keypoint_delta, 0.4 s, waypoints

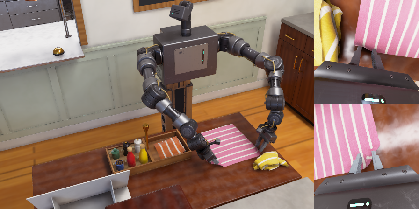R 253 1245 1248, 52 82 23, 33 5 -94, 30. L 509 1247 1335, -29 95 -5, -33 -5 94, 30. Base. Camera 1272, -3 57 82, 100 4 0

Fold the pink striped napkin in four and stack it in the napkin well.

R504499478502502492503498492 L507498478504502492504498492 B500500500
